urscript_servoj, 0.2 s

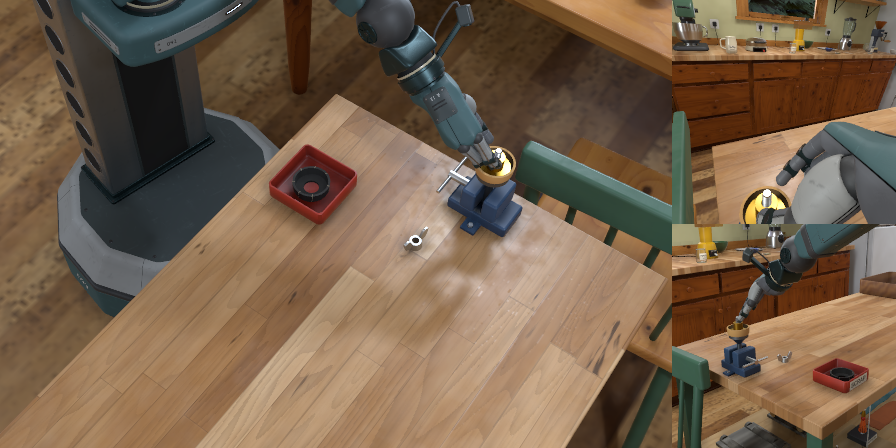R joints -7 26 93 12 51, 734 121 149, 31 51 -80, 86 -52 0, 16, tips 15 25 124, 16 69 125, 6 43 69. Torso joints 490. Camera 1205 -592 1165, -42 38 -83, 65 76 2
servoj([-0.1251, 0.4494, 1.6154, 0.2032, 0.8897])
rq_move(212)
set_thumb([0.015, 0.025, 0.124])
set_index([0.016, 0.069, 0.125])
set_middle([0.006, 0.043, 0.069])
set_torso([0.490])

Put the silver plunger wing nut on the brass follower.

servoj([-0.0985, 0.4357, 1.5696, 0.3318, 0.7694])
rq_move(210)
set_thumb([0.016, 0.024, 0.124])
set_index([0.015, 0.069, 0.125])
set_middle([0.006, 0.043, 0.071])
